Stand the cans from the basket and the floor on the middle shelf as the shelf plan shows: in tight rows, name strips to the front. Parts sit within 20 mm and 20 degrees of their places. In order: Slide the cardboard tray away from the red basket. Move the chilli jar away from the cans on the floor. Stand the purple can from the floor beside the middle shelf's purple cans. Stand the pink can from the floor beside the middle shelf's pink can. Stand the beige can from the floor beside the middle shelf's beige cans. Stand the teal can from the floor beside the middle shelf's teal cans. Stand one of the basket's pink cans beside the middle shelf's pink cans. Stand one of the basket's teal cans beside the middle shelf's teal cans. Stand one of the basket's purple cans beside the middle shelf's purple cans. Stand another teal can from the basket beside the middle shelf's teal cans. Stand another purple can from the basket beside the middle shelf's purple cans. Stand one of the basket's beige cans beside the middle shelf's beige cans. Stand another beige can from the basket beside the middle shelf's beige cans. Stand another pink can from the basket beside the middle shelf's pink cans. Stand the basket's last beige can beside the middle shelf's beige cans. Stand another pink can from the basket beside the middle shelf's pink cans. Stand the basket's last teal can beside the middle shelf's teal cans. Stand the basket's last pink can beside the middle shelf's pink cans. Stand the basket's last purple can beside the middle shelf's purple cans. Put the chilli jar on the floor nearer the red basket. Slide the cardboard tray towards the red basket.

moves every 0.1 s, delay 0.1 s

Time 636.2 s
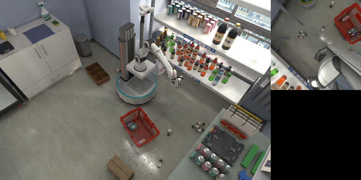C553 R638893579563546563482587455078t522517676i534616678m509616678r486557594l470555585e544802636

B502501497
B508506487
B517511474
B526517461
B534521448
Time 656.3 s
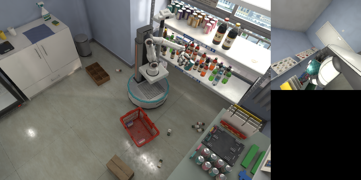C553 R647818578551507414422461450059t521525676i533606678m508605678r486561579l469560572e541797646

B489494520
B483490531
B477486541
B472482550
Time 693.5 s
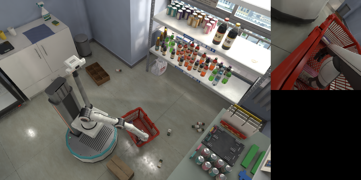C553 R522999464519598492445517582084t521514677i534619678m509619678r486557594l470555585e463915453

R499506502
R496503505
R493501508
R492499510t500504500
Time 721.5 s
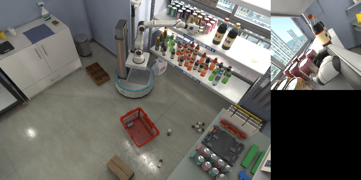C553 R694794704573534559563500422044t521533677i534599678m509599678r486557594l469556584e524794702

Rt501501500
hold
Ri500499501
hold
R498499499t501498500i500502500m500503500
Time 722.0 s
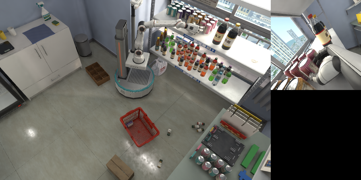C553 R695794705573534559563500422044t522534677i534599679m509599678r486557594l469556584e524794702

R494499495t500496500i500504500m500504500
R489499491m500504500
R483498487i500502500
R480496484
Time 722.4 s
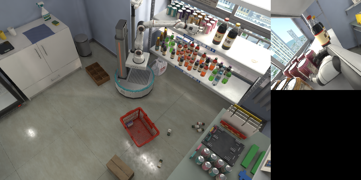C553 R690794701573534559562500422052t522530677i534603679m509603678r486557594l469556584e520794703

R477487482
R475480479
R472475475
R470474472
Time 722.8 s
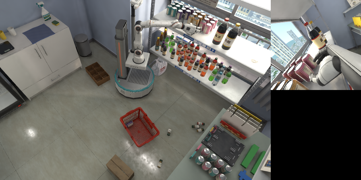C553 R680787692574534559562500422052t522530677i534603678m509603678r486557594l469556584e513794704

R468477469
R467483467
R467489467
R469493469
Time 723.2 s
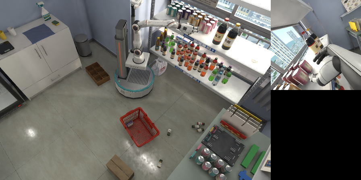C553 R665779678574534559562500422052t522530677i534603678m509603678r486557594l469556584e508795708

R477496476
R485498485
R493499493
hold
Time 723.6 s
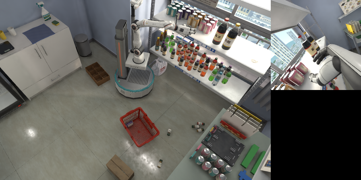C553 R658778671573534559563500422052t522530677i534603678m509603678r486557594l469556584e506795710

R500500499
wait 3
R500500500
R501500500
hold
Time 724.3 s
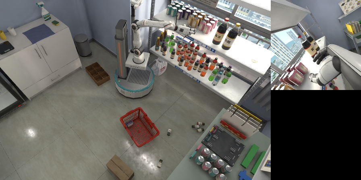C553 R658778671573534559563500422052t522530677i534603678m509603678r486557594l469556584e507795710

hold
hold
B502500497
B508499488
B517497475
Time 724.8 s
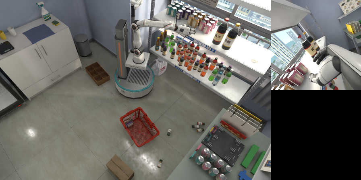C553 R658778670574534558562500421052t522530677i534603678m509603678r486557594l469556584e508795709

B525495462
B532493451
B538491442
B543489434
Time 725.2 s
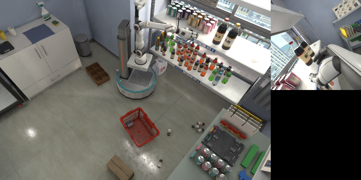C553 R663778645581534548551500414052t522530677i534603678m509603678r486557594l469556584e520795702

B546488429
B548488425
B547488426
B545489429
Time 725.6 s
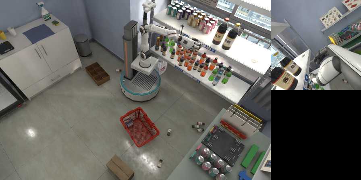C553 R664778600589534530531500405052t522530677i534603678m509603678r486557594l469556584e537795687

B542490434
B538491440
B531492451
B524494462
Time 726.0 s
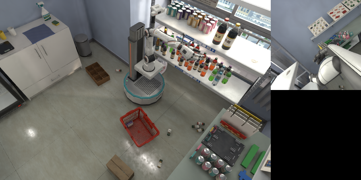C553 R656778562593534512513500401052t522530677i534603678m509603678r486557594l469556584e548795672

B517496474
B508499487
B504501493
B508505487
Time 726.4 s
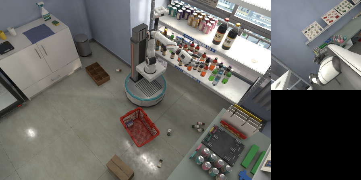C553 R651778549594534506506500400052t522530677i534603678m509603678r486557594l469556584e550795668

B515509475
B523512463
B530515453
B535518444
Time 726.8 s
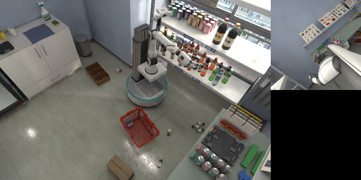C553 R648778537594534497497500400052t522530677i534603678m509603678r486557594l469556584e560795663

B540520436
B544521430
B547522425
B547522424
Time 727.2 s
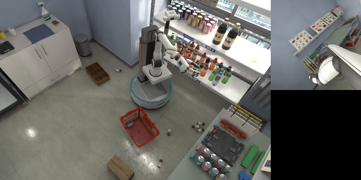C553 R638778510591534478477500403052t522530677i534603678m509603678r486557594l469556584e577795651

B546522425
B546522425
B542520432
B539519437
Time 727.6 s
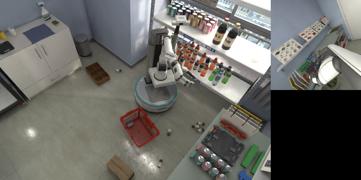C553 R620778482584534458456500410052t522530677i534603678m509603678r486557594l469556584e592795634

B534517444
B528514455
B521511465
B513507478
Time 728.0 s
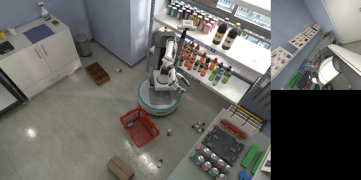C553 R604778466577534446442500418052t522530677i534603678m509603678r486557594l469556584e600795622

B506503490
B505504490
B511511478
B520520462
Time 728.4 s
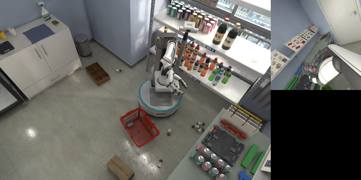C553 R598778463574534442438500421052t522530677i534603678m509603678r486557594l469556584e603795618

B527526448
B531529440
B532530438
B529528443
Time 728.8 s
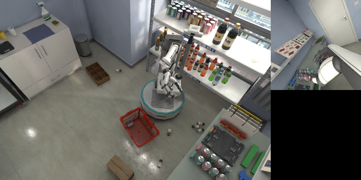C553 R583778452563534431426500433052t522530677i534603678m509603678r486557594l469556584e613795604

B524522454
B516515469
B506506486
hold
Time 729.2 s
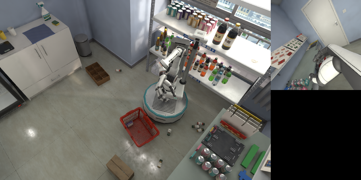C553 R571778445555534424419500442052t522530677i534603678m509603678r486557594l469556584e618795595

hold
hold
hold
R500499497499500496500t500495500i500505500m500505500
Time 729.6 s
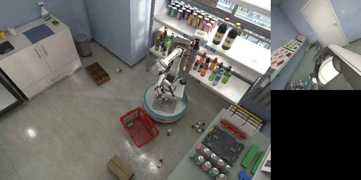C553 R571778446554534423419500442052t522530677i534603678m509603678r486557594l469556584e618795595

R500499494498499492500t500489500i500510500m500510500
R500500490498499488500t500485500i500515500m500515500
R499499488497499484500t500488500
R499499487497499482500
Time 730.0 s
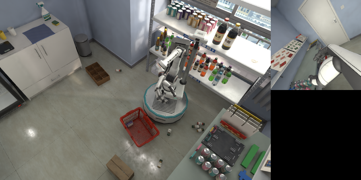C553 R571777443560524423420510441077t522518677i534616679m509616678r486557594l469556584e616794592

R498499488497499483500
R497499488497499482500
R496499488497500482500
R495498488497500482500
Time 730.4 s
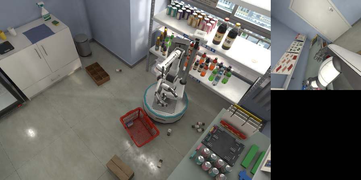C553 R570776437564504424426529439084t522514677i534619679m509619678r486557594l469556584e613794588

R495498489497499482500
R494499490497499483500
R493499490497500483500
R492499491497500482500
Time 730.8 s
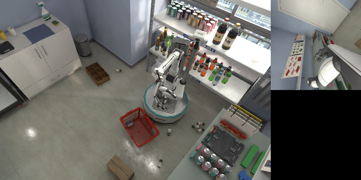C553 R568774432563483425437544437084t522514677i534619679m509619678r486557594l469556584e609794584

R491499491497500482500
R490499491497500482500
R490499492497500482500
R488500492498500482500
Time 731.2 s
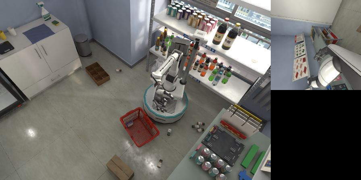C553 R564773427556463426451557434084t522514677i534619679m509619678r486557594l469556584e607794580

R487501492497499482500
R487501493497499482500
R486502493497500482500
R485501494497500483500
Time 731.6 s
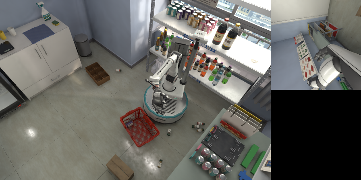C553 R557772424544446429469566431084t522514677i534619678m509619678r486557594l469556584e604795576

R484503494497500482500
R484503494497500482500
R483505494497500482500
R482505495497500482500
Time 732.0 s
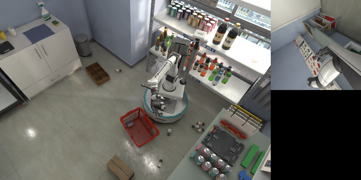C553 R549773420527433431488568428084t522514677i534619678m509619678r486557594l469556584e601796572

R482506496497500483500
R481506496497500483500
R480507496497501482500
R480508497497501482500
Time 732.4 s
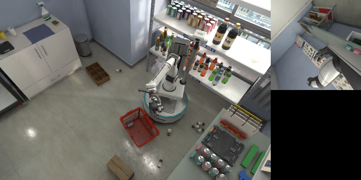C553 R539775418508425435507566425084t522514677i534619678m509619678r486557594l469556584e598797568

R480509497496500482500
R479511497496500482500
R479512498496501483500
R478512499496501483500
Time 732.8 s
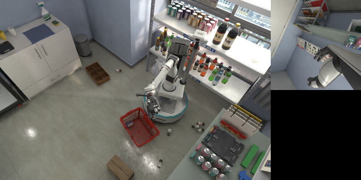C553 R529780417486422439524557421084t522514677i534619678m509619678r486557594l469556584e596798565

R478513499496501482500
R478513499496501482500
R479515499496501483500
R478516500495501483500
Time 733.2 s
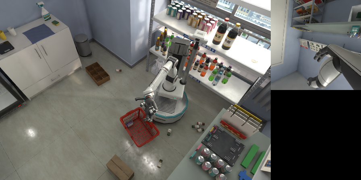C553 R518786416464425444537544418084t522514677i534619678m509619678r486557594l469556584e593799561

R478517501495501483500
R477519502495502482500
R478519502495502483500
R478521502495502483500
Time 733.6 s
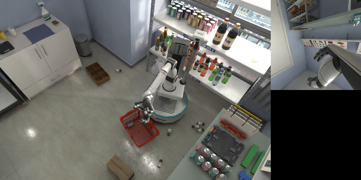C553 R507795416444434450545526414084t522514677i534619678m509619678r486557594l469556584e590801558

R478521503494502483500
R479522504494502483500
R479523504494502483500
R479524504494503483500
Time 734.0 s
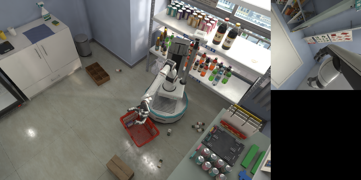C553 R496805418427446457547507412084t522514677i534619678m509619678r486557594l469556584e588803554

R479526505494503483500
R480526506494503484500
R480528506493503484500
R481528507493504484500
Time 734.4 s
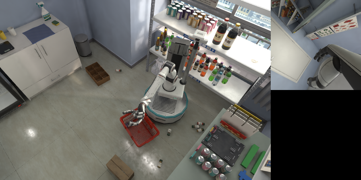C553 R485818420414463464543486411084t522514677i534619678m509619678r486557594l469556584e585805551

R482527507494504485500
R490516505496502491500
hold
R500499501
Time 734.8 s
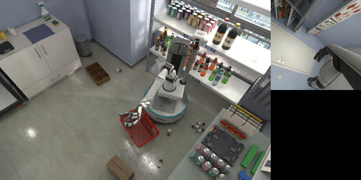C553 R479829422408477470536472411084t522514677i534619678m509619678r486557594l469556584e583807549

hold
hold
hold
R501498502
hold
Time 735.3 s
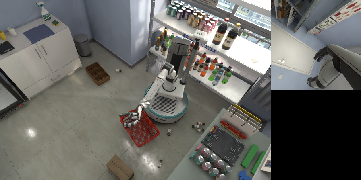C553 R479828422408477470536473411084t522514677i534619678m509619678r486557594l469556584e584807549

R500498502
hold
hold
hold
R493513503497502493500
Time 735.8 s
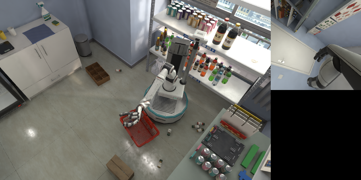C553 R479828423408477470536473411084t522514677i534619678m509619678r486557594l469556584e584806549

R486527506494504486500
R483533508492504484500
R484532510492505485500
R485534511492506485500
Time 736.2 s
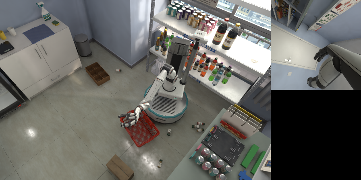C553 R472840425403493476525458413084t522514677i534619678m509619678r486557594l469556584e581809546

R486534512492506484500
R486534512492506485500
R487534513492506486500
R488537513492507485500
